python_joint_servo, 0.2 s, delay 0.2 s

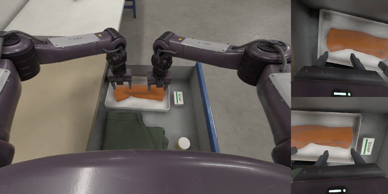R joints 79 16 -101 70 -72 -6 141, 529 -62 107, 2 2 -100, 7 -100 -2, 73. L joints 84 20 -108 70 -71 1 144, 539 125 109, -3 3 -100, 5 -100 -3, 72. Torso joints 716. Base. Head 0 60. Camera 124 1 730, 49 0 -87, 0 -100 0
right.servo_j([1.375, 0.278, -1.757, 1.230, -1.254, -0.107, 2.455])
right.gripper.move(0.073)
left.servo_j([1.458, 0.344, -1.887, 1.218, -1.239, 0.017, 2.518])
left.gripper.move(0.072)
torso.move(0.716)
base.move(0.000, 0.000, 0.000)
head.move(0.000, 1.049)

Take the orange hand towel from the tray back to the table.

right.servo_j([1.359, 0.251, -1.733, 1.196, -1.298, -0.121, 2.587])
left.servo_j([1.432, 0.399, -1.841, 1.278, -1.223, -0.039, 2.673])
head.move(-0.002, 1.050)
